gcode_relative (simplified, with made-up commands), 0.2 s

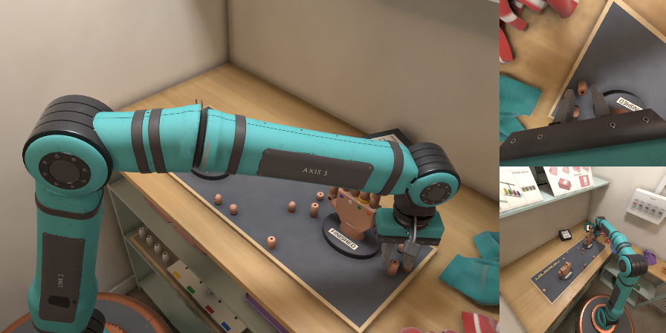R 710 -292 907, 0 0 -100, -86 51 0, 31. Camera 224 -632 1604, 33 68 -66, 90 -44 0

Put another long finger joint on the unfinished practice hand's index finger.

G91 G1 X0.7 Y0.0 Z-4.9
